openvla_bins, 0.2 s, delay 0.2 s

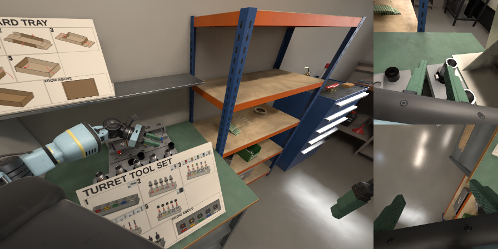R 361 194 246, -1 81 58, -87 -30 40, 110. L -141 83 643, 90 32 30, 6 58 -81, 31. Base. Camera 604, 0 -81 -58

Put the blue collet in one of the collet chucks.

128 128 128 128 128 128 255 127 126 140 123 93 117 72 128 128 128
